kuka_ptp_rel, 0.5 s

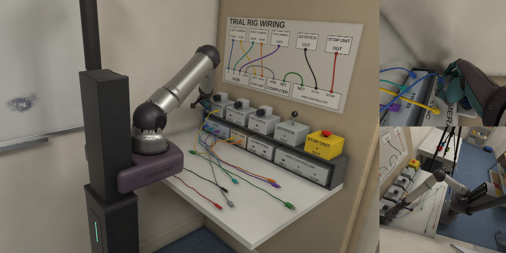R joints -9 59 32 74 28 -1 -112, 690 377 162, 65 0 -76, 9 99 8, 5, tips 22 32 107, 18 59 109, 7 45 62, -10 43 56, -22 42 51. Torso joints 723. Base. Camera -447 -806 683, 60 71 -36, 77 -64 4

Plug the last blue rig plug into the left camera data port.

PTP_REL {A1 2.23, A2 0.93, A3 2.45, A4 -0.43, A5 5.11, A6 2.80, A7 -8.88}
GRIP(0.0)
SET_base({forward 0.0, left 0.1, turn_left 0.04})
